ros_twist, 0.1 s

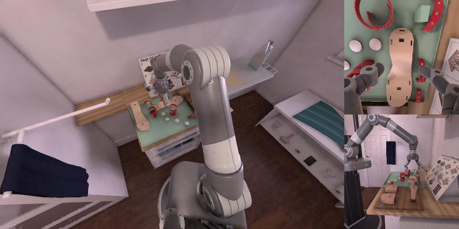R 593 328 97, 2 1 -100, 82 57 2, 66, tips 0 -46 175, 30 124 158, 0 44 178, -30 125 157. Camera 11 168 757, 56 9 -82, 15 -99 0

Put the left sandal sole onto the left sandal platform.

twist: {linear: {x: -0.006, y: 0.010, z: -0.042}, angular: {x: 0.00, y: 0.00, z: 0.00}}
gripper: {position: 0.067}
thumb: {thumb_x: 0.000, thumb_y: 0.000, thumb_z: 0.000}
index: {index_x: 0.000, index_y: 0.000, index_z: 0.000}
middle: {middle_x: 0.000, middle_y: 0.000, middle_z: 0.000}
ring: {ring_x: 0.000, ring_y: 0.000, ring_z: 0.000}
